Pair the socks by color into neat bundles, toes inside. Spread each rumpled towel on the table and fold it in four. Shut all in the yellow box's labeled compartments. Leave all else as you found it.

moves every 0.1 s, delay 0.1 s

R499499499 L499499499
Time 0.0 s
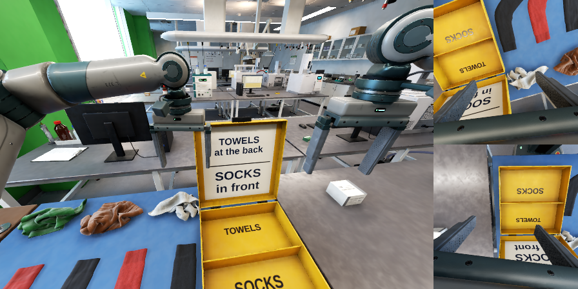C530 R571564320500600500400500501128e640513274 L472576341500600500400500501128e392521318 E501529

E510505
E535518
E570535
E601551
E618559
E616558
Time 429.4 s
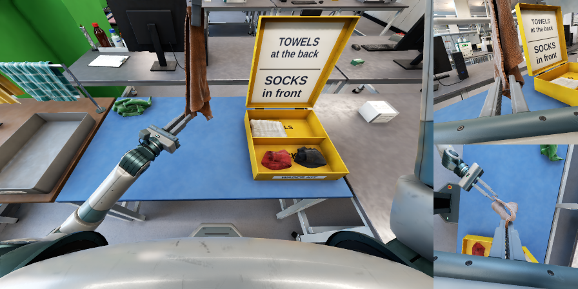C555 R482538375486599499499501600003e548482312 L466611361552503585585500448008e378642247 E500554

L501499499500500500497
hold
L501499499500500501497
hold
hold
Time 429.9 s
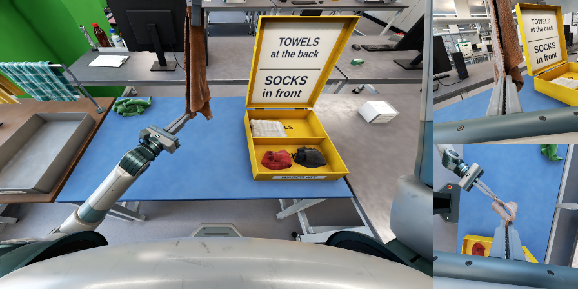C555 R482538375486599499499501600003e548482312 L466611361552503585585500448003e377641247 E500554

hold
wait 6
Le493494505
Le486488509
Le480482513
L501499499e478480514
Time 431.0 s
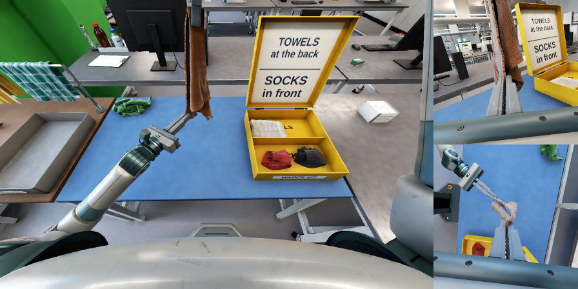C555 R482538375486599499499501600003e548482312 L466611361552503586586500448003e374639249 E500554

Le478479515
Le479478516
Le479477516
Le480477517
Le481477517
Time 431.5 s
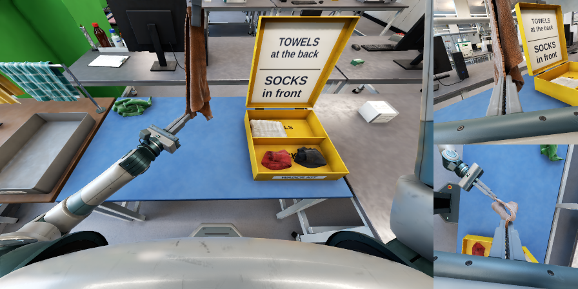C555 R482538375486599499499501600003e549482312 L466611361552503586586500448003e365630255 E500554

Le482476517
Le483476517
L501499499500501500500e484475518
Le485475518
Le486475518
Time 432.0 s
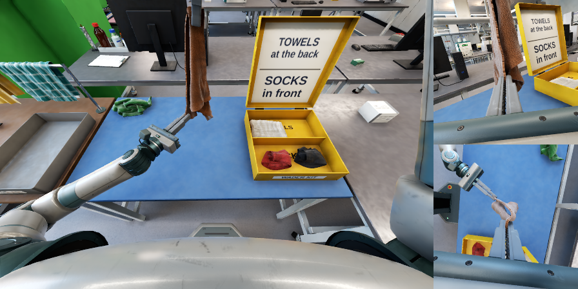C555 R482538375486599499499501600003e549482312 L466611361552503585585500448003e359620261 E500554

Le488474519
L501499499500500500500e489474520
Le490474520
Le491474520
Le492474519
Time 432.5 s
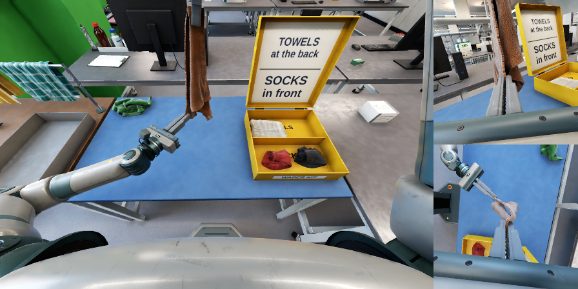C555 R482538375486599499499501600003e549482312 L466611361552503585585500448003e354609269 E500554

Le493474519
Le495474519
Le496474520
Le497475520
Le498475520
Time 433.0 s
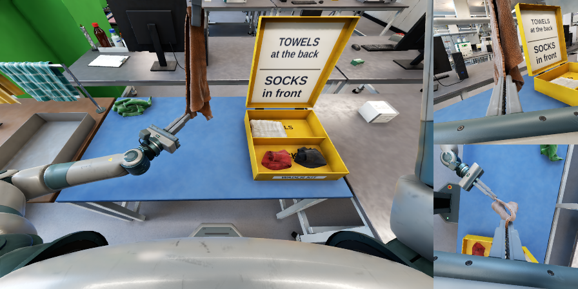C555 R482538375486599499499501600003e549482312 L466611361552503585585500448003e352599277 E500554

Le499475520
Le500474520
Le501474520
Le502474520
Le503474520
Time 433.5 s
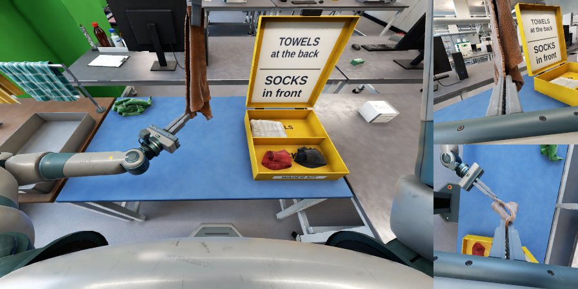C555 R482538375486599499499501600003e549482312 L466611361552503585585500448003e351588285 E500554

Le504474520
Le506474521
Le507473522
Le508473522
Le509472522
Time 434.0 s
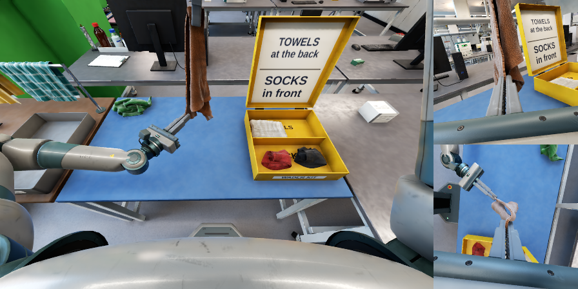C555 R482538375486599499499501600003e549482312 L466611361552503585585500448003e353578293 E500554

Le510472522
R504500499 L498497501499502502500e504470513
R507501500 L495495503497504504500
R509502501 L491494505496506506500
R510503501501500501500 L490493505495507507500
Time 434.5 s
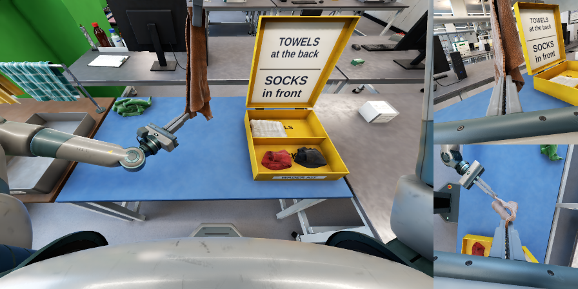C555 R483539375485599499499501600003e550482312 L465610362555507583583501445003e353566297 E500554

R511504501 L488493506494508507500
R512504502 L489491506494509507500
R513504503500500501500 L488490507494509508500
R513505503 L487491508493510509500
R513507503500499501500 L486490509493510509500
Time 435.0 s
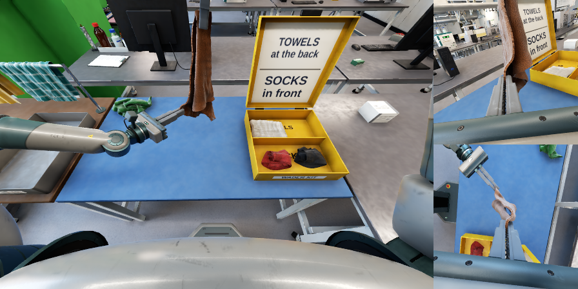C555 R488541377484599500499500600003e555482313 L459607365563520575576505435003e347553288 E500554

R513507503 L486489509492511509500
R514508504501500501500 L486488509492511510500
R514508505501500502500 L486486509492512511500
R515510505 L486485510491513512500
R515510506500500502500 L486485511491514512500
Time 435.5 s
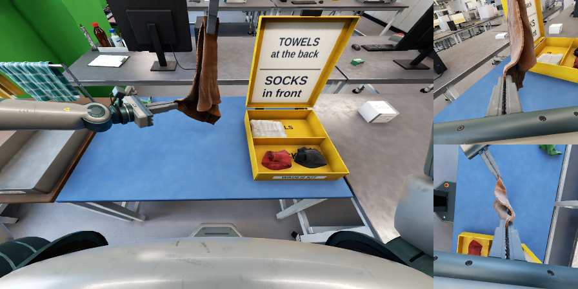C555 R493545380482598500499499600003e561484314 L452602370571539558561506421003e345538283 E500554

R515512506 L487484511490514512500
R515512506500500501500 L487483511490514513500
R514513506 L488482511491514514500e518466513
R514513506501500502500 L489481512492513516500e521470517
R514514506 L489481513493513517500e522475519
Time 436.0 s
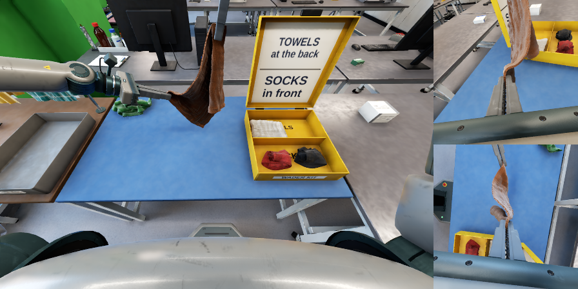C555 R498550382481598500499500600003e566486316 L447595375572557539545505411003e351523286 E500554

R513515507500500502500 L489481513494512518500e523478521
R513516507 L489481513494511518500e524481522
R512516507500500501500 L489481513495510518500e524485523
R511516506 L490481513495510517500e525488524
R510516506500500502500 L491480513495510517500e526491525
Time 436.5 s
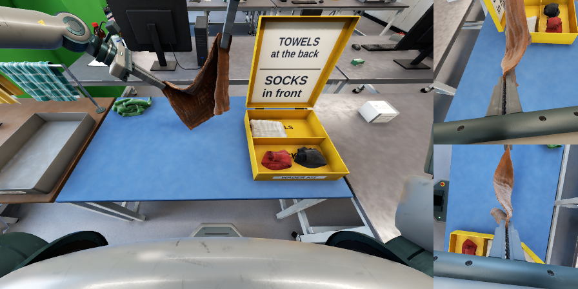C555 R503557386479598500499500600003e570490318 L442588381560577523529506404003e360515294 E500554

R509516506 L492481512495510516500e527493526
R509515506e509518511 L493481511496509515500e527496526
R509514506501499501500 L494481511496508514500e527494524
R508514505 L494482510497508513500e529491523
R507514504501500501500 L495483509497508512500
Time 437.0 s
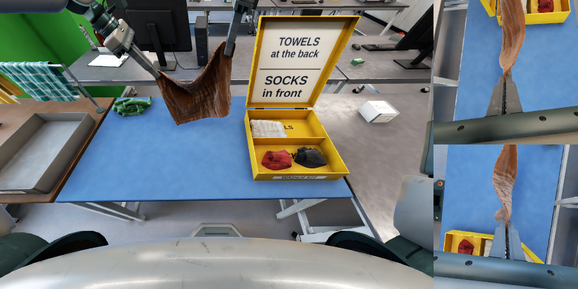C555 R506564389477597500499499600003e574495321 L438580386544589510515504401003e370511303 E500554

R506513504500500501500 L496484508497507512500
R506513504 L497484508497507511500
R506512504 L497485508497506511500
R505511504500500501500 L497486508497506510500
R505511504 L498486507498506509500
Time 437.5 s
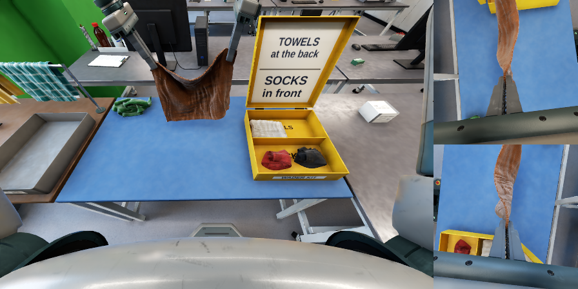C555 R508570391477597500499500600003e576498323 L436574390530595502505501400003e382506310 E500554

L499489505498504507500e522501514
R502504500
R501500499
hold
hold
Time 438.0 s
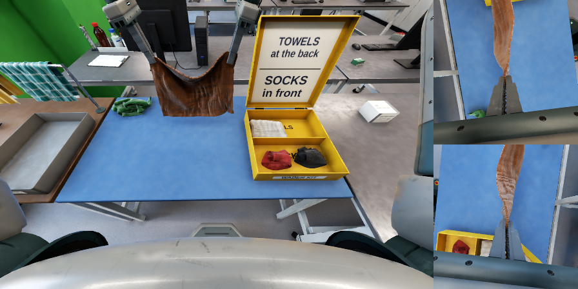C555 R509572392476597500499500600003e576500323 L436572392525597500501499400003e386506312 E500554

hold
hold
L501499498500501500500
hold
hold
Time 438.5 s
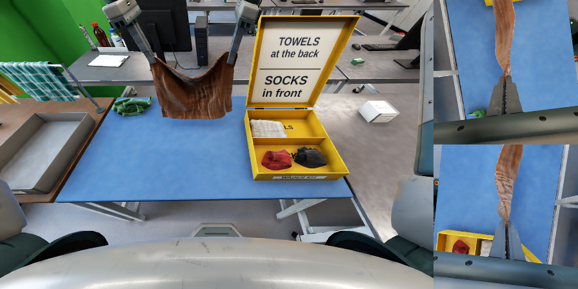C555 R509572392476597500499500600003e576500323 L436572392525597499501499400003e386506312 E500554

hold
hold
hold
hold
hold
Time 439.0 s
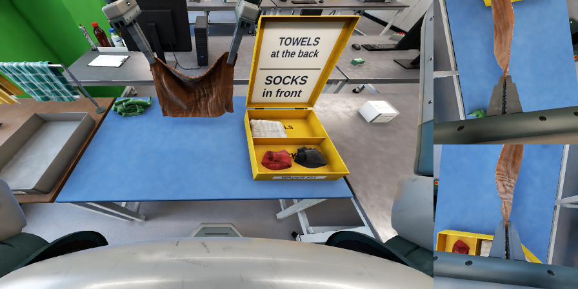C555 R509572392476597500499500600003e576500323 L436572392525597499501499400003e386506312 E500554

hold
hold
hold
hold
hold
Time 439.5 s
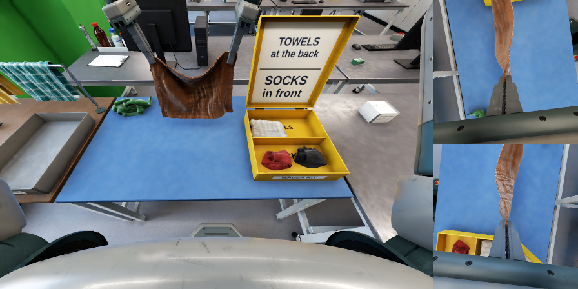C555 R509572392476597500499500600003e576500323 L436572392525597499501499400003e386506312 E500554

hold
hold
hold
hold
hold
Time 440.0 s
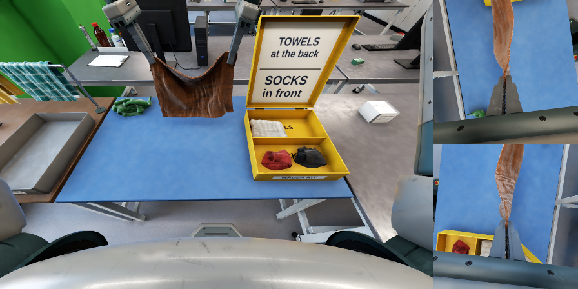C555 R509572392476597500499500600003e576500323 L436572392525597499501499400003e386506312 E500554

hold
hold
hold
hold
hold
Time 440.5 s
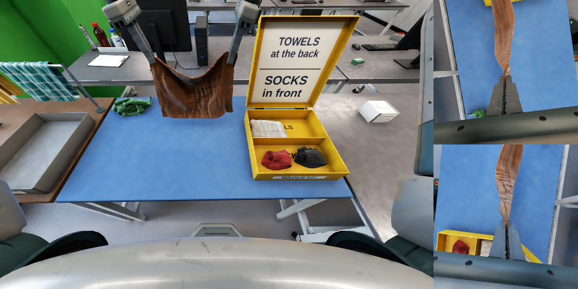C555 R509572392476597500499500600003e576500323 L436572392525597499501499400003e386506312 E500554

hold
hold
hold
hold
hold
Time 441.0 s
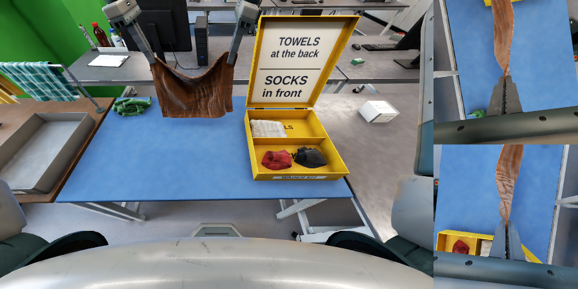C555 R509572392476597500499500600003e576500323 L436572392525597499501499400003e386506312 E500554

hold
hold
hold
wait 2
R503505502500499501500 L497505502
R505512506500499502500 L494512506500500499500
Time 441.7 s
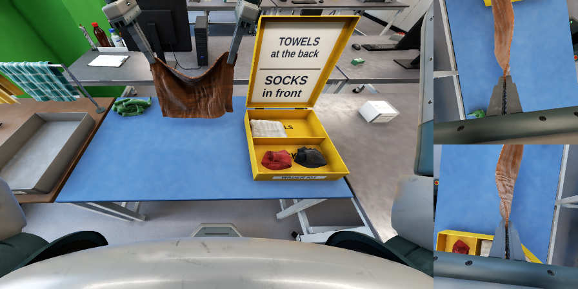C555 R509572392476597500499500600003e576500324 L436572392525597499501499400003e386506313 E500554

R507518509 L492518508
R507521509500500502500 L492521509501500498500
R506521507501500502500 L493521507501500498500
R505521505501500503500 L494521505501500498500
R504522503 L495521502501501498500
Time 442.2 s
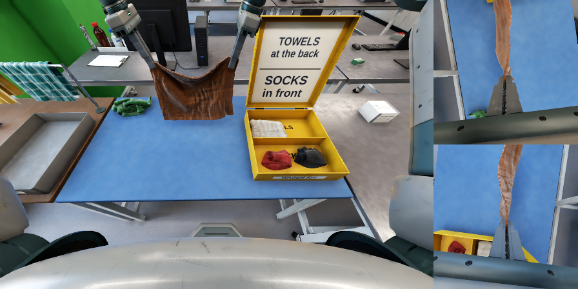C555 R511580396473596500499500600003e579506326 L432580395527596500501500400003e384512314 E500554

R504523502500500503500 L496523501501501498500
R503526500 L498526500
R502527498e502514506 L499527498500500499500e498514505
R501529494 L501529494e497512503
R501530490 L501529489e494511501
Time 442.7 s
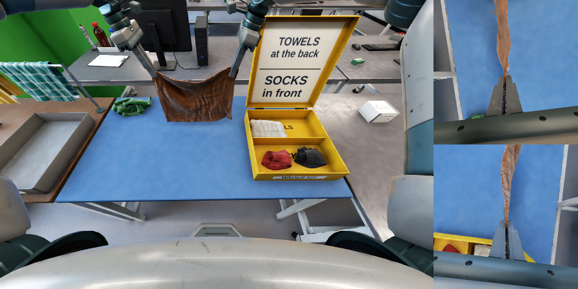C555 R512591397471596500499500600003e581511328 L431591396529596500501500400003e381517315 E500554

R501530485 L501530485
R501529482 L501529483e487518498
R501529478 L501529478e483520495
R501529474e516515501 L501528474
R501528470e518515500 L500528470
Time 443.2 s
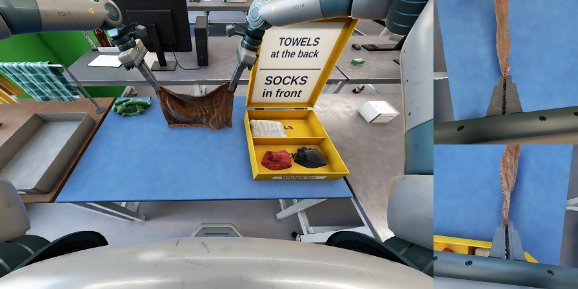C555 R512604391471596500499500600003e586514328 L431604390529596501501500400003e374523312 E500554

R501528468e517512499 L500528468
R501529467 L501529467
R501530467e512512500 L501530467e482517491
R500531467e514517502 L501531467e482523490
R500532468 L501532468
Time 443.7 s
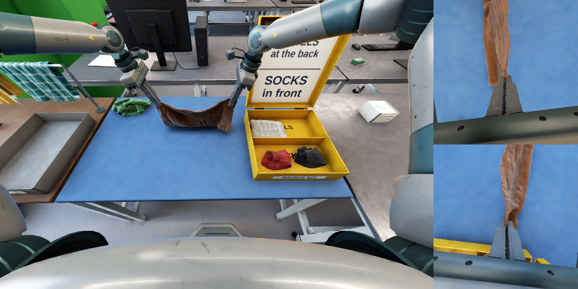C555 R512616378471596500499500600003e593518328 L431616377529596501501500400003e366528307 E500554

R501532467 L501532468
R501533467e512520502 L501532467
R501532466e513524503 L501532466e485522490
R501532466e515530503 L500532466e484525490
R501531466e509524503 L501531467
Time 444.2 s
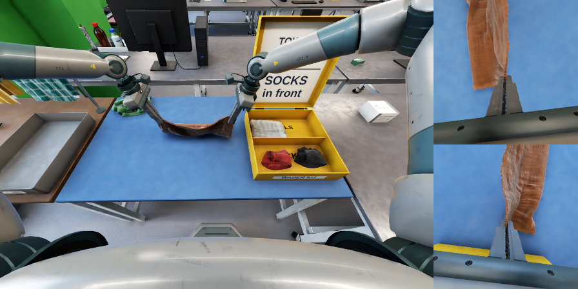C555 R512631365471596500499500600003e598525328 L431630364529596501501500400003e359536302 E500554

R501530467e510525502 L500530467
R501529467e509526502 L501529466
R501528467e508526502 L501528466e488523490
R500527467e509530502 L501526467e489524490
R501526468e509529501 L501526468e490522491
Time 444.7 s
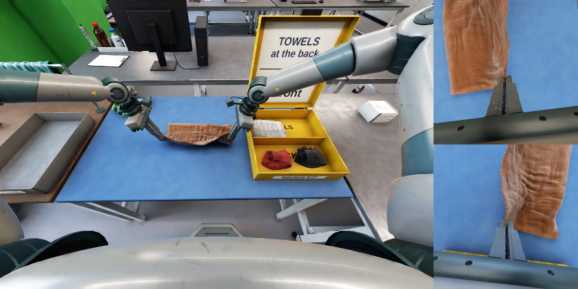C555 R512643351471596500499500600003e602535329 L431643350529596501501500400003e353544297 E500554

R500526469 L500525469e491515491
R500524470 L501524470
R500522470e505525501 L501522471e493516491
R501521471e510532498 L501520471e491521490
R501518472 L501517472
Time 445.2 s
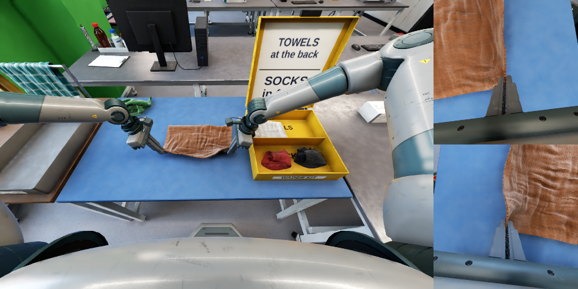C555 R512654339471596500499500600003e604546329 L431654338529596501501500400003e350552293 E500554

R501515473 L501515473
R501512473 L501512474
R501511473 L501511474
R501510475 L500509474
R501509475 L500508475
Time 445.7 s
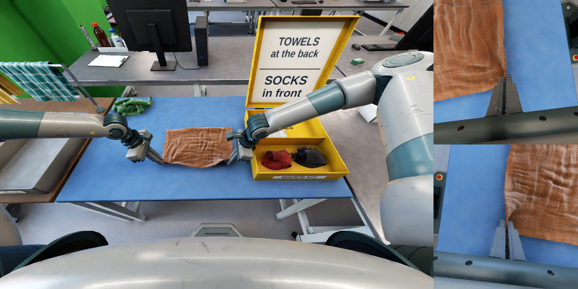C555 R513660328471596500499500600003e606554329 L431660328529596501501500400003e347556288 E500554

R500507475e499512500 L501507475
R501506476e499510500 L501506476
R501505476 L501505476e493513487
R501504477 L501504477
R500503483 L501503483
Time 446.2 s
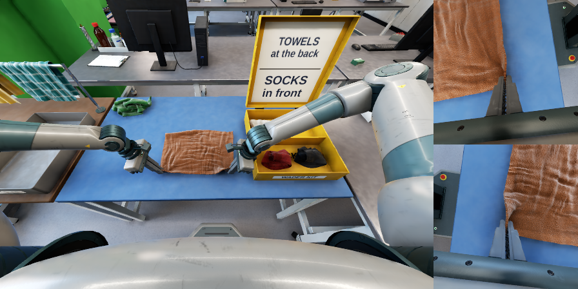C555 R513663319471596500499500600003e607559328 L431663318529596500501500400003e344560283 E500554

L501501491
hold
hold
hold
R501499499
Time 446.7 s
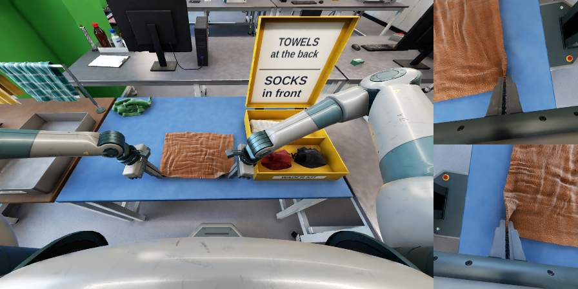C555 R513664316471596500499500600003e607561328 L432664315529596500501500400003e343561282 E500554

R501499499500500500521 L501499499500500500521
hold
hold
hold
hold
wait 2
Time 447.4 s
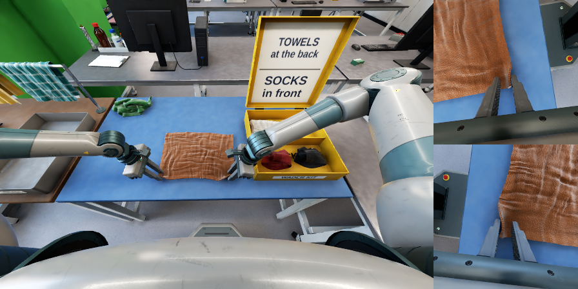C555 R513664316471596500499500600024e607561328 L432664315529596500501500400024e343561282 E500554

hold
R501499495 L500499495
R502499491 L499498491
R503498486 L498498486
R504498483 L497497483
R505497479500500499500 L497497479500500502500
R505497477501500497500 L496497477500500503500
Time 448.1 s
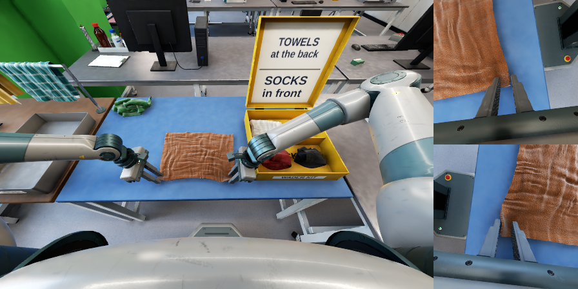C555 R514664311471596500499500600024e608563328 L431664310529596500501500400024e341562278 E500554

R505496478500500496500e490502504 L497496478500500505500
R504495483500500495500 L496495483500500506500
R504492490500500494500 L497491490500500507500
R504488495500499493500 L498487496500500507500
R503483499500499493500 L499483500500500506500
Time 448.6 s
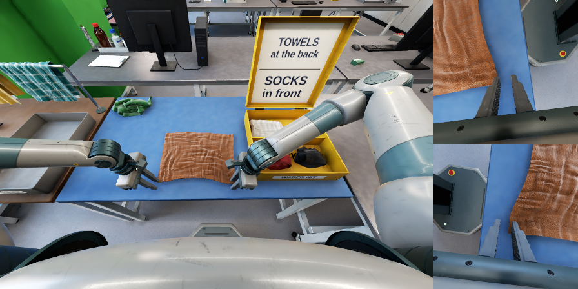C555 R515661305478598500499500600024e603562330 L429661304521598500501500400024e341562278 E500554

R503481501500500494500 L499481501500500506500e505489512
R502480502500500495500 L499480502500500505500e506487512
R502482503500500496500 L500481502500500504500
R501487502 L500487502500500503500
R501493501
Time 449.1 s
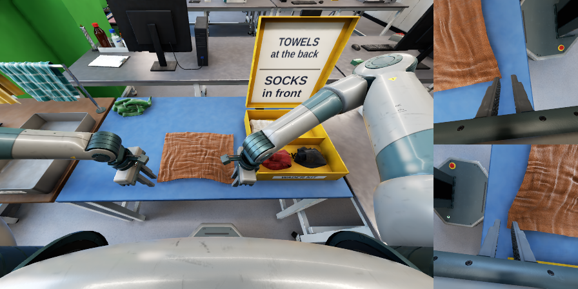C555 R516654306485599500498500600024e599553332 L428654305515599500501500400024e343557282 E500554

hold
hold
L501499499
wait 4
R500500499
hold
hold
R501500502501500498514 L502499502501500502514
R501501504502501496500 L504500505502500503500
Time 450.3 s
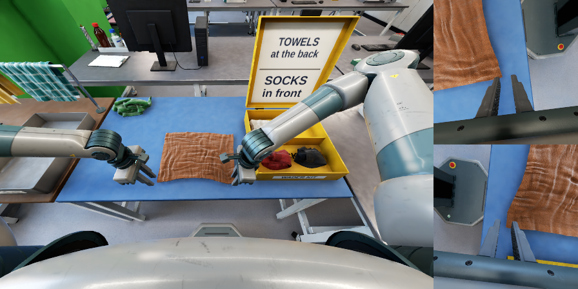C555 R516653306486599500498500600038e598553333 L428653305514599501501500400024e343557282 E500554

R501503507503501494500e481493508 L506502508502500505500
R500505508503501493500e479495509 L506505509503500506500
R501508509504500492500e475499509 L506509510503500508500
R501511508504500492500e475502509 L506512509504499508500
R502514507503500493500 L506514508503499507500
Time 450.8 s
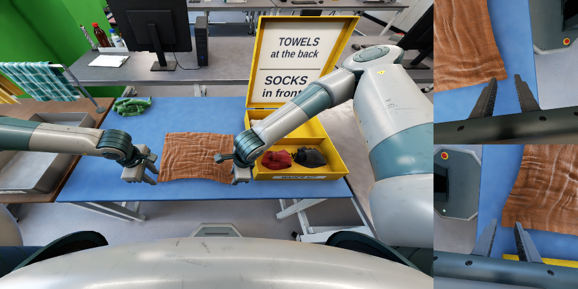C555 R516656310496600505499495600038e589552336 L430656309505600504501504400038e350558293 E500554

R502516506502501495500 L505515506503500505500
R502517504 L504516504502500503500
R501516503 L503515503
R501511501 L502511501
hold
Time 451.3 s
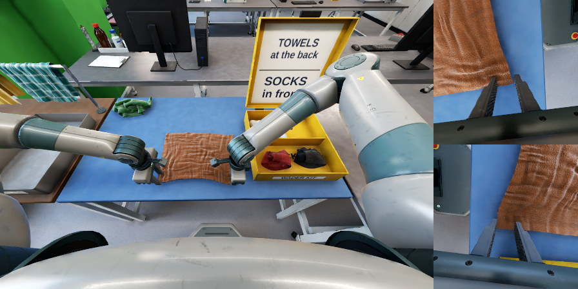C555 R516664312500600506499494600038e585557337 L432664311500600507501507400038e354564299 E500554

hold
L501499499
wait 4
L501499500
hold
hold
R501500499
R501501499 L501500499
R501502499 L501501499
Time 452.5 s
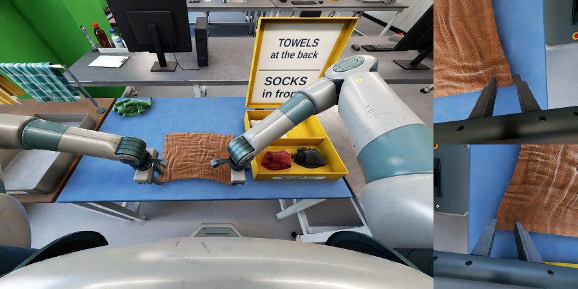C555 R516664312500600507499493600038e585558337 L432664312500600507501507400038e354564299 E500554

R501503499 L501502499
R501503499 L500502499
R501503499 L500502500
R500502499 L500502500
R500502499 L501502500
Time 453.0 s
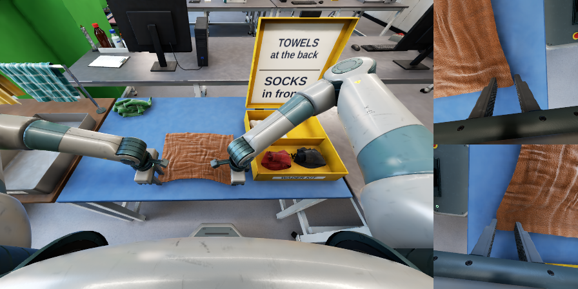C555 R516666312500600507499493600038e585559337 L432665312500600507501507400038e354565299 E500554

R500502499 L501502499
R501503500 L501502499
R501503500 L501502499
R501503500 L501502500
R501503499 L501502500
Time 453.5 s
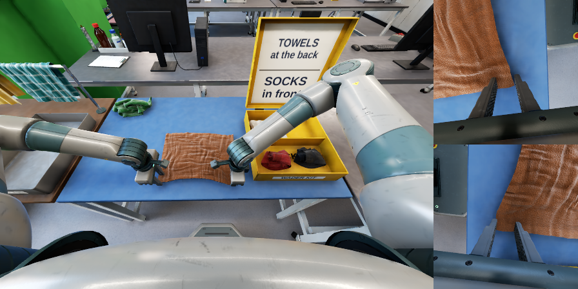C555 R516667312500600506499494600038e585560337 L432667312500600507501507400038e355566299 E500554

L501502500
R501502500501500500500 L501502499
hold
hold
hold
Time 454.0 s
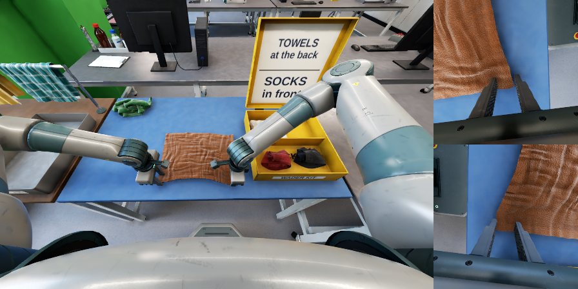C555 R516667312500600507499493600038e585560337 L432667312500600507501507400038e355566299 E500554

R501502500500500500492 L501500499500500500492
L501501499
R501502500501500500492 L501501499499500500492
R501501500501500500492
R501501499501500500492 L501501498499500500492
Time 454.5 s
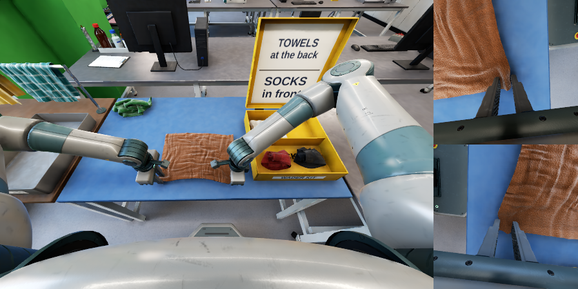C555 R516667312500600507499493600023e585560337 L432667312500600507501507400023e355566299 E500554

R501502500500500500492
R501502499500500500492 L500502498500500500493
hold
R501501500501500500495 L500502498499500500497
R501502500
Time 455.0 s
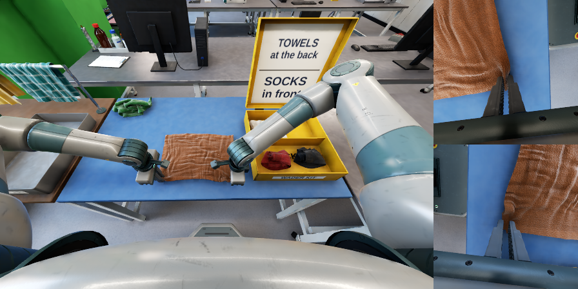C555 R516667312500600507499493600005e585561337 L432667313500600508501508400006e355566299 E500554

R501502499500500500497 L500501498499500500497
R501502499
hold
L501502498
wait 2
R501501499
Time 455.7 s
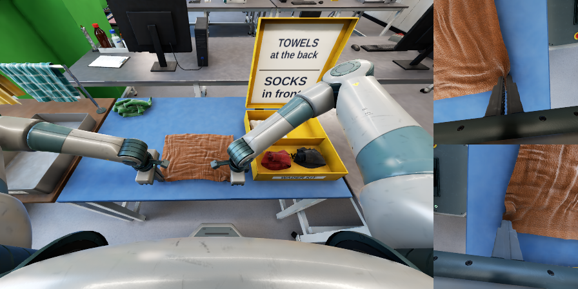C555 R516667312500600507499493600000e585561337 L432667312500600507501507400005e355566299 E500554

hold
R501502499
L500501498
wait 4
R501495499
R501491499
R501486499
R501485499
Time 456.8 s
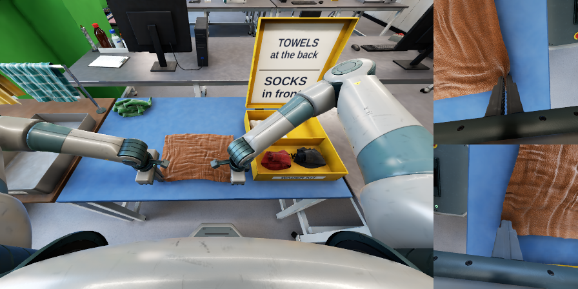C555 R516665312500600507499493600000e585559337 L432667312500600507501507400005e354566299 E500554

R501488499500501499500
hold
hold
hold
L501499499500500500500
